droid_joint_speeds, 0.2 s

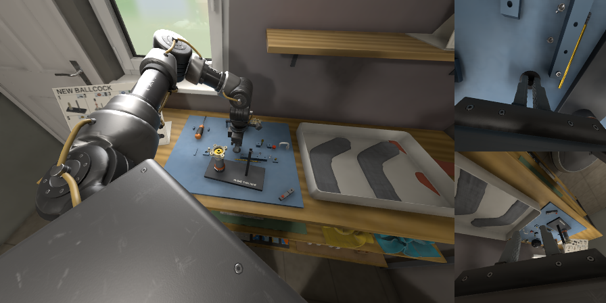R joints 117 50 -104 100 -61 35 69, 541 -244 1098, 6 55 -83, -99 11 0, 38. L joints 103 40 -126 102 -61 4 -90, 514 334 849, 0 0 -100, -87 -50 0, 11. Torso joints 707. Base. Head 41 50. Camera 109 50 1399, 49 42 -76, 65 -76 0

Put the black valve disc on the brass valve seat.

[0.00, 0.01, 0.00, 0.01, 0.00, 0.00, 0.01, 0.66, 0.17, 0.05, 0.05, 0.12, -0.13, 0.09, 0.05, 0.93, 0.000, 0.000, 0.000, 0.00, 0.00, 0.00]
